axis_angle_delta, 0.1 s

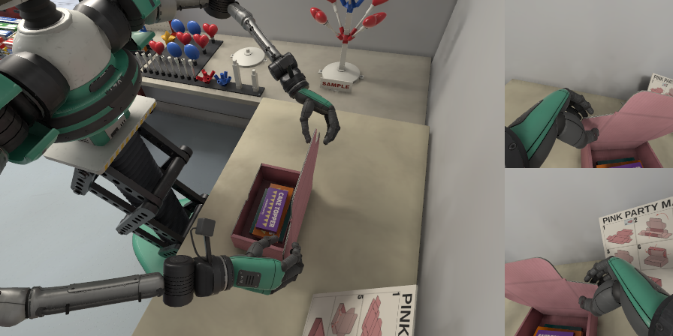R 558 -178 190, 14 81 -57, 99 -17 1, 29, tips 15 25 124, 21 69 125, 4 69 125, -12 70 122, -27 71 109. L 561 126 188, 15 -81 -56, -98 -18 0, 29, tips 15 -25 124, 21 -68 126, 4 -69 125, -13 -70 122, -28 -72 109. Base. Camera 642 -407 773, -29 54 -79, 93 34 -11

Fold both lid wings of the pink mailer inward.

right position: 0.0 0.0 0.0; gripper: 2.3; thumb: 0.0 0.5 0.0; index: 0.0 -0.5 0.0; middle: 0.0 -0.5 0.0; ring: 0.0 -0.6 0.0; little: 0.0 -0.5 0.0
left position: 0.0 0.0 0.0; gripper: 2.3; thumb: 0.0 -0.5 0.0; index: 0.0 0.6 0.0; middle: 0.0 0.5 0.0; ring: 0.0 0.5 0.0; little: 0.0 0.5 0.0
base: 0.0 0.0 0.0
